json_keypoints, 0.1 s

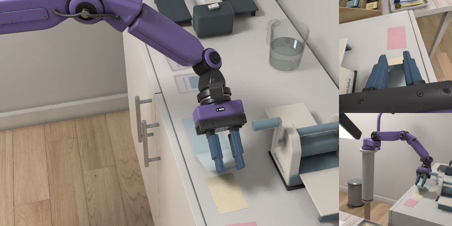R 619 -373 79, 0 -85 -53, -100 0 1, 30. Camera 361 -1008 865, 15 71 -69, 97 -22 -1
{"arm": {"points": [619.8, -271.2, 142.8, 644.2, -373.1, 79.2, 594.4, -373.0, 79.5]}}

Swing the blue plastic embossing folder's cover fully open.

{"arm": {"points": [620.0, -270.9, 142.9, 651.4, -372.7, 79.2, 587.5, -372.6, 79.5]}}
